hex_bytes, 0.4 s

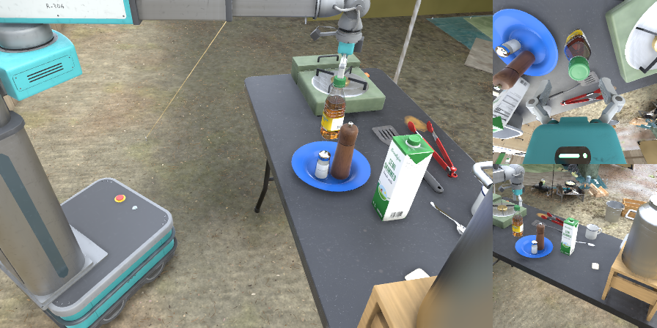R 284 486 1004, 0 100 0, 30 0 95, 70. Camera 719, 0 64 77, 100 0 0

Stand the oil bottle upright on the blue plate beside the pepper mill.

8018059D9800800800016
